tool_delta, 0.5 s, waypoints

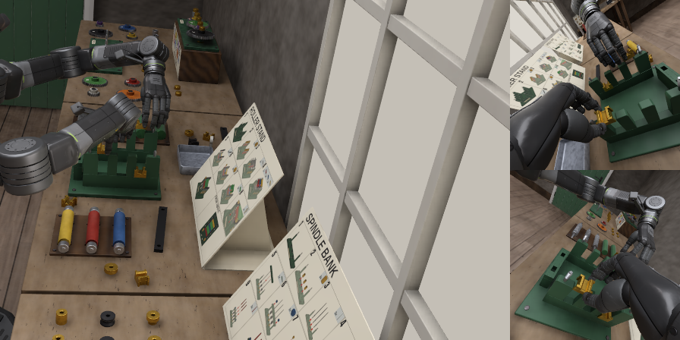R -263 781 1583, -10 97 22, -10 -23 97, 28, tips 20 33 125, 23 67 127, 4 84 125, -12 84 122, -28 87 109. L -196 778 1775, -3 97 -23, -30 21 93, 27, tips 18 -33 126, 23 -67 127, 4 -84 125, -12 -85 122, -27 -87 109. Base. Camera 918, 7 45 89, 99 -15 0

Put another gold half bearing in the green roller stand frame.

R500503510505501501485t502517495i498485496m500500500r500500500 L500497509500500499485t503481494i498518495m500500500r500500500l500501500 B500500500
